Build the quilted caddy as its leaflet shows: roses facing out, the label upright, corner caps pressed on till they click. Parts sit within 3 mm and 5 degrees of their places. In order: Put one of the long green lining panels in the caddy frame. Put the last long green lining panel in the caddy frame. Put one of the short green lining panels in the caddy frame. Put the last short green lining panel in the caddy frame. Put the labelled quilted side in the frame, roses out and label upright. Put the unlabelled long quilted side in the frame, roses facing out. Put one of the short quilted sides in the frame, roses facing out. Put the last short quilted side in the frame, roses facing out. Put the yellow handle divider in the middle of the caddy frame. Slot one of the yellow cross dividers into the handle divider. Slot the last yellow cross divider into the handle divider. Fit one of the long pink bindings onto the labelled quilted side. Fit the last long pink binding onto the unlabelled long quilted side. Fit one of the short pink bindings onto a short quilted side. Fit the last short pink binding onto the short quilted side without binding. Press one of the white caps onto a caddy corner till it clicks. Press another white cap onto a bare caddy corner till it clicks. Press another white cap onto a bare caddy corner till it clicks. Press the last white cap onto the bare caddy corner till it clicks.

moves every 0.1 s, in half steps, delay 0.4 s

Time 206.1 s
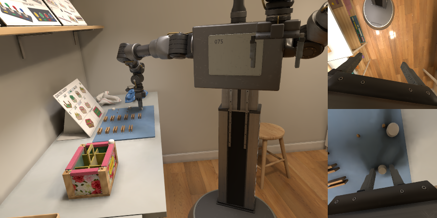C521 R449645643500600500503500600039e444541593 L582542426500600500591500459110e644463413

hold
R499490498
R499472496
R494456479
R489450449
R480456418
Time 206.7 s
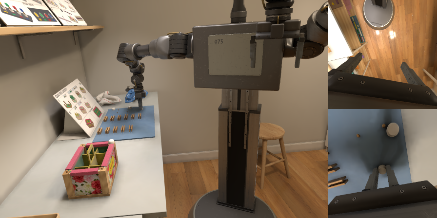C521 R449645643500600500504500600024e444541593 L581542426500600500591500459110e644463413

R475464397
R470472388
R470474386
R472476387
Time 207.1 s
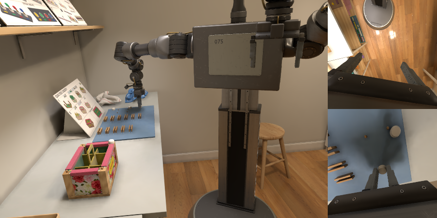C521 R448637637500600500504500600024e437536583 L582542426500600500591500459110e644463413

R472476385
R472476387e472474385
R472476387
R472476387
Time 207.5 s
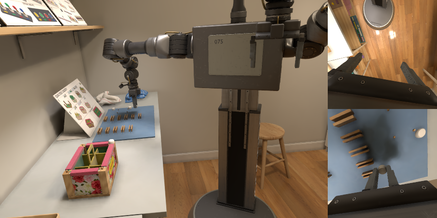C521 R442631616500600500504500600024e428529563 L581542426500600500591500459110e644463413

R470476386
R472474387
R472474387
R472474387500500500500
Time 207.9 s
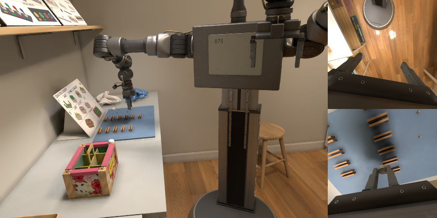C521 R437627597500600500503500600024e424526546 L581542426500600500591500459110e644463413

R470476386
R472476385
R470474386
R472474385
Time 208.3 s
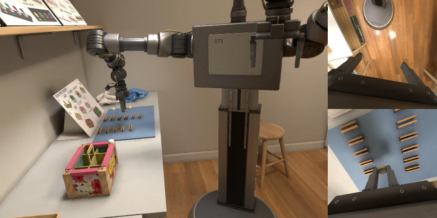C521 R431622572500600500504500600024e425518518 L582542426500600500591500459110e644463413

R472474387
R472476387
R470476388
R470476386
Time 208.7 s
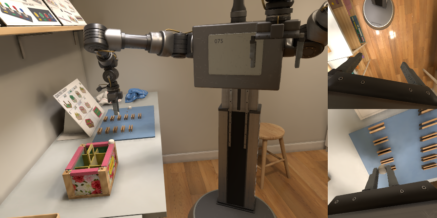C521 R425617549500600500504500600024e432512497 L581542426500600500591500459110e644463413

R470474388e554470440
R472474387e553470449
R472474387e550474454
R472474387e545480459
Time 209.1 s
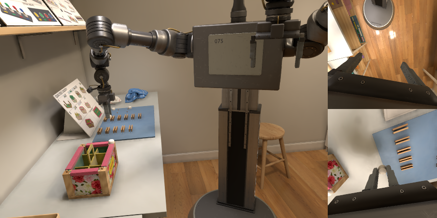C521 R419612527500600500504500600024e443506481 L582542426500600500591500459110e644463413

R470474386e541482466
R470476388e535484474
R471478390
R475484397
